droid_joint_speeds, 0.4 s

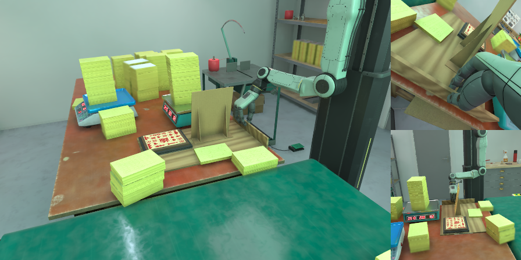R joints 90 -6 98 35 -82 -76, 201 -344 834, -2 1 -100, 96 -26 -2, 3, tips 20 38 149, 29 60 148, 5 61 148, -16 62 144. Torso joints 790. Base. Camera 1111 614 1439, -48 -76 -44, -83 55 -4

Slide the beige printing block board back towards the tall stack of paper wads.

[-0.22, 0.06, -0.06, -0.04, 0.13, 0.18, 1.00, 0.000, 0.000, 0.000, 0.000, 0.000, 0.000, 0.000, 0.000, 0.000, 0.000, 0.000, 0.000, 0.000, 0.000, 0.000, 0.000]
